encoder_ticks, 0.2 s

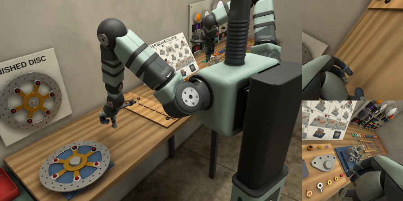R joints 159 25 29 122 67 -11 32, 454 -298 1071, 0 0 -100, 62 -79 0, 23, tips 13 21 104, 20 58 105, 5 57 105, -9 34 55. L joints 145 23 -11 128 4 24 -13, 447 331 904, -1 1 -100, -97 -23 1, 19, tips 14 -18 91, 14 -61 91, 6 -37 62, -8 -34 55. Torso joints 724. Base. Camera -409 618 1511, 75 -45 -49, -55 -83 -8
3854,2329,2382,3434,2816,1927,2409,23,13,21,104,20,58,105,5,57,105,-9,34,55,3692,2307,1920,3509,2097,2326,1900,19,14,-18,91,14,-61,91,6,-37,62,-8,-34,55,724,0,0,2048

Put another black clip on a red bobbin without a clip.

3854,2330,2382,3434,2815,1927,2409,23,12,21,105,20,58,105,5,58,105,-9,34,55,3651,2268,1988,3457,2087,2294,1888,19,14,-18,90,13,-62,92,6,-37,62,-8,-34,55,724,0,0,2048
